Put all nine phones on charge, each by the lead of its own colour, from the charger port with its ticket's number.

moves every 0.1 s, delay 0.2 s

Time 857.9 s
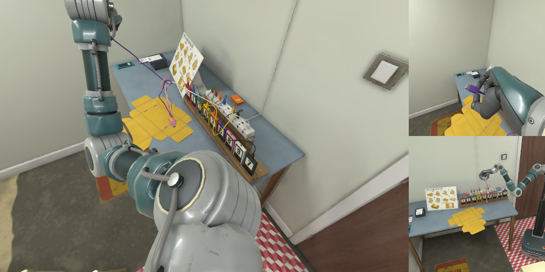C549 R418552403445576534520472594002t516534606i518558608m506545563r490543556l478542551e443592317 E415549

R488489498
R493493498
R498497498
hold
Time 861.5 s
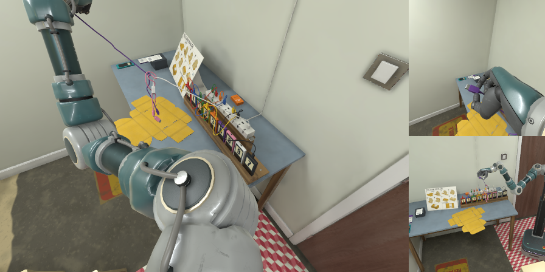C549 R403542403446575538522469593002t516534606i518558608m506545563r490543556l478542551e438583317 E415549

hold
hold
hold
R496495498
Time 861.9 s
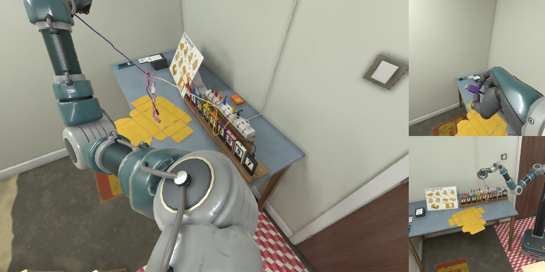C549 R403542403446575538522469593002t516534606i518558608m506545563r490543556l478542551e438583317 E415549

R491491498501501500500
R488489498
R488489498501501500500
R488489499501501500500t505520488
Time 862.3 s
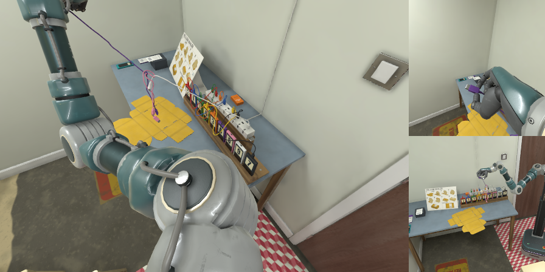C549 R400539403447575539523469592002t516534606i518558608m506545563r490543556l478542551e437580317 E415549

R489490498
R494493498
hold
hold
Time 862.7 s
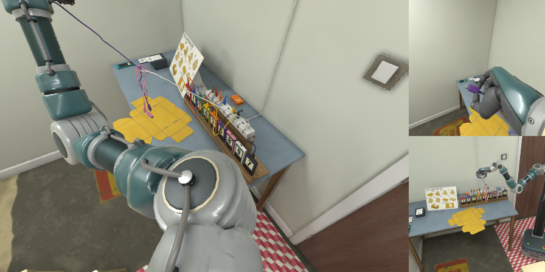C549 R396536403447575540524468592002t517534606i518558608m506545563r490543556l478542551e436577317 E415549

hold
hold
hold
hold
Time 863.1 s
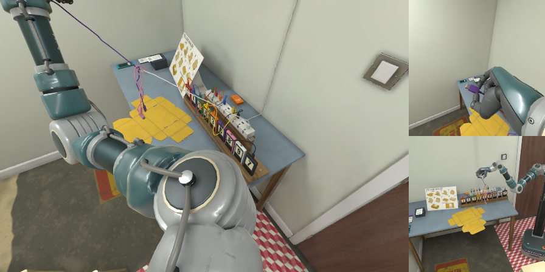C549 R396536403447575540524468592002t517534606i518558608m506545563r490543556l478542551e436577317 E415549

hold
hold
hold
hold
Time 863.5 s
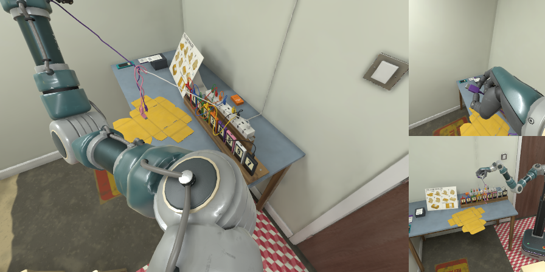C549 R396536403447575540524468592002t517534606i518558608m506545563r490543556l478542551e436577317 E415549

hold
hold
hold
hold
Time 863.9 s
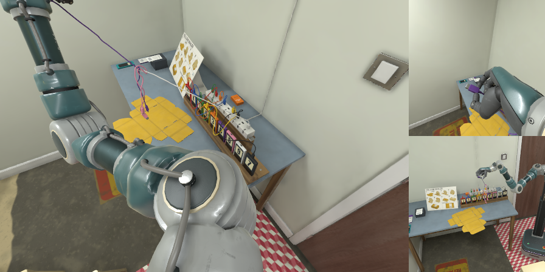C549 R396536403447575540524468592002t517534606i518558608m506545563r490543556l478542551e436577317 E415549

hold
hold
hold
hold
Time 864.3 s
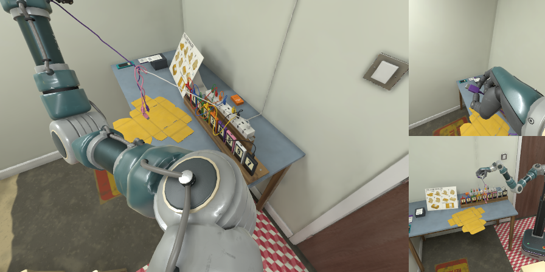C549 R396536403447575540524468592002t517534606i518558608m506545563r490543556l478542551e436577317 E415549

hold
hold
R509500497501501500500
R519501494
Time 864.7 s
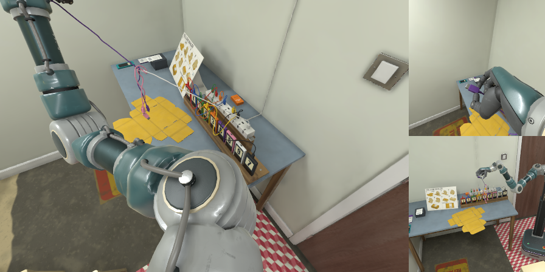C549 R396536403447575540524468592002t517534606i518558608m506545563r490543556l478542551e436577317 E415549

R530501492501501500500
R539502490501502500500
R548504489501503500500
R555506487501502499500
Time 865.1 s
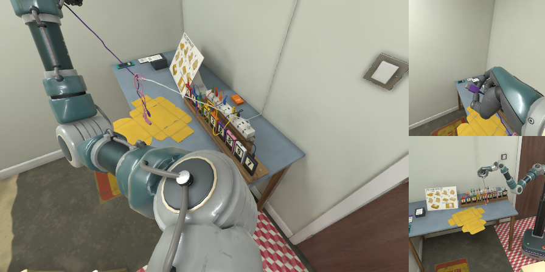C549 R406537401447574542526466591002t518534606i518558608m506545563r490543556l478542551e438582317 E415549

R559508487501501496500e517518510
R561511487501500494500
R559514488500498492500
R556515489500497490500
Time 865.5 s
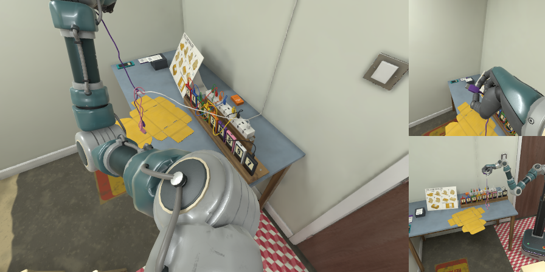C549 R430541396451575545526463589002t518534606i518558608m506545563r490543556l478542551e444590320 E415549

R549515491500497489500
R543514492500497489500
R535512493500497491500
R529510494500497493500
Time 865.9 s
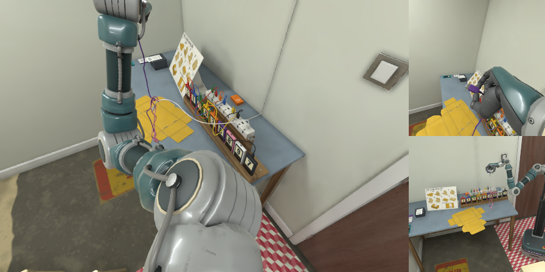C549 R450548393460581543516460590002t518534606i518558608m506545563r490543556l478542551e451595324 E415549

R522508495500497494500
R517505496500498496500
R510502497
R504500498500500499500t503520489i505480486
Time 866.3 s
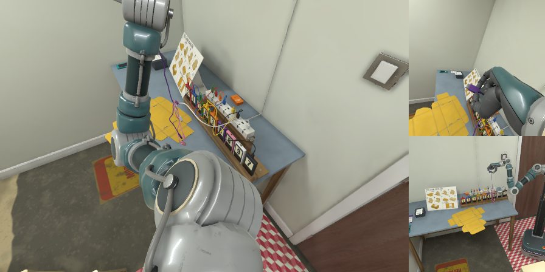C549 R460552392465584542509458590002t518534606i518558608m506545563r490543556l478542551e455597327 E415549

hold
hold
hold
hold
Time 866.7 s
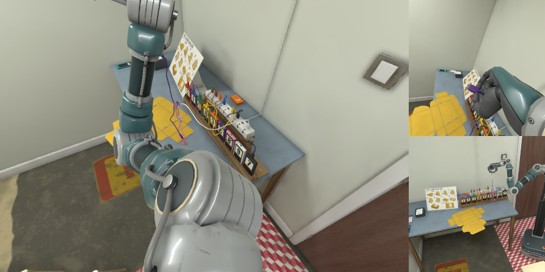C549 R461552392466584542509458590002t518534606i518558608m506545563r490543556l478542551e455597327 E415549

hold
hold
hold
hold
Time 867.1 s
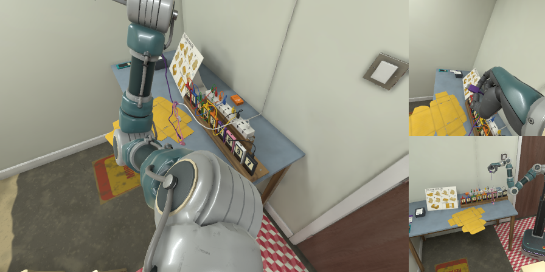C549 R461552392466584542509458590002t518534606i518558608m506545563r490543556l478542551e455597327 E415549

hold
hold
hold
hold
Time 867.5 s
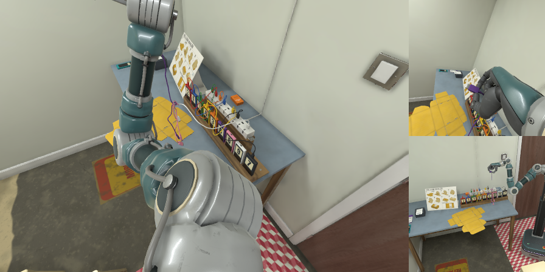C549 R461552392466584542509458590002t518534606i518558608m506545563r490543556l478542551e455597327 E415549

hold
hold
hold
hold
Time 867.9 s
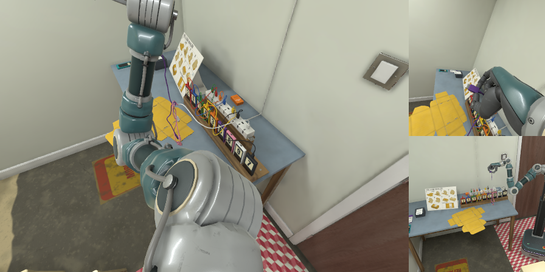C549 R461552392466584542509458590002t518534606i518558608m506545563r490543556l478542551e455597327 E415549

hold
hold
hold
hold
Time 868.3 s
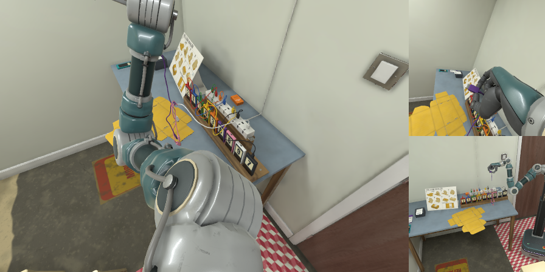C549 R461552392466584542509458590002t518534606i518558608m506545563r490543556l478542551e455597327 E415549

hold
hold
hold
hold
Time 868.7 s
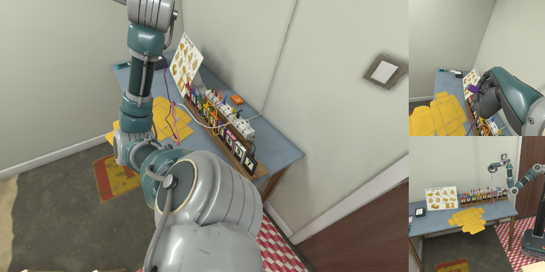C549 R461552392466584542509458590002t518534606i518558608m506545563r490543556l478542551e455597327 E415549

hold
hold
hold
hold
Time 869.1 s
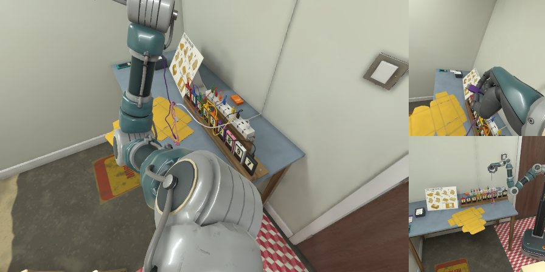C549 R461552392466584542509458590002t518534606i518558608m506545563r490543556l478542551e455597327 E415549

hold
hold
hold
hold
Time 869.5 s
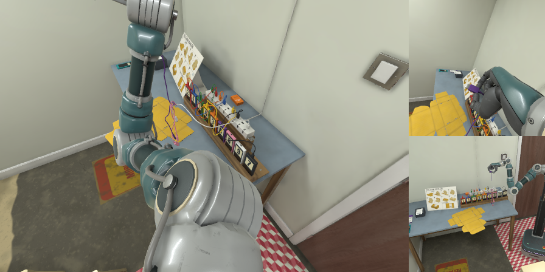C549 R461552392466584542509458590002t518534606i518558608m506545563r490543556l478542551e455597327 E415549

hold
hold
R494506499499499501500
R486514499498498502500
R476523500496496503500
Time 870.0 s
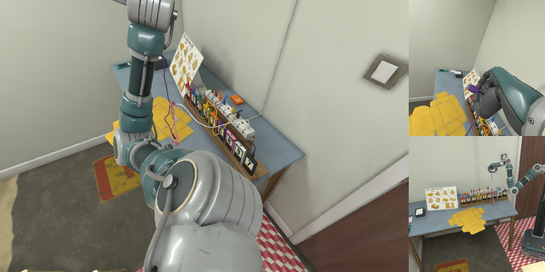C549 R461552392466584542509458590002t518534606i518558608m506545563r490543556l478542551e455597327 E415549

R473531500494494503500e495517479
R480543498492491503500e499520479
R494552496490488502500e503521480
R516554494491488500500e509520486
